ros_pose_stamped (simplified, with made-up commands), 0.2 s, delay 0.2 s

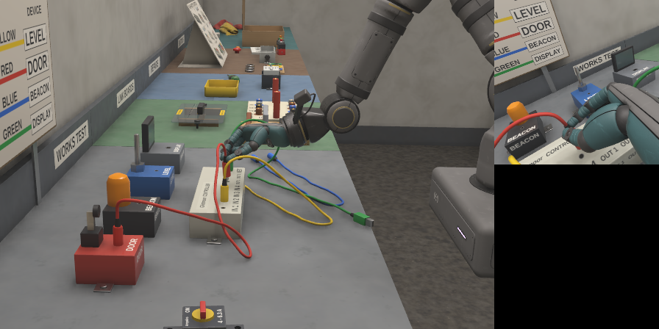R 537 -84 962, 62 64 -45, 71 -70 0, 0, tips 13 33 103, 14 48 104, 6 38 53. Base. Camera 474 1023 1290, 3 -96 -29, -100 -3 1
pose: {position: {x: 0.5372, y: -0.0836, z: 0.9621}, orientation: {x: -0.785, y: -0.331, z: -0.483, w: 0.203}}
gripper: {position: 0.0000}
thumb: {thumb_x: 0.0128, thumb_y: 0.0328, thumb_z: 0.1034}
index: {index_x: 0.0138, index_y: 0.0476, index_z: 0.1045}
middle: {middle_x: 0.0056, middle_y: 0.0382, middle_z: 0.0527}
base: {forward: 0.0000, left: 0.0000, turn_left: 0.000}

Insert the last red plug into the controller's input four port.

pose: {position: {x: 0.5369, y: -0.0814, z: 0.9558}, orientation: {x: -0.760, y: -0.305, z: -0.520, w: 0.243}}
thumb: {thumb_x: 0.0151, thumb_y: 0.0419, thumb_z: 0.1003}
index: {index_x: 0.0155, index_y: 0.0390, index_z: 0.1012}
